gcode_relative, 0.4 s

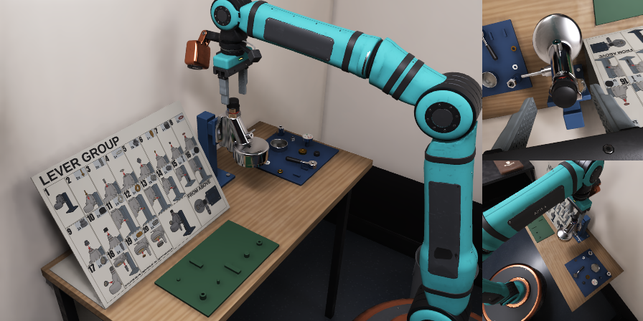R 635 274 323, -1 0 -100, -36 93 0, 67. Base. Camera -399 919 906, 70 -45 -55, -55 -84 -1

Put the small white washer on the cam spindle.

G91 G1 X-23.7 Y-74.0 Z-5.5 A-0.4 B1.4 C2.9 S109.6
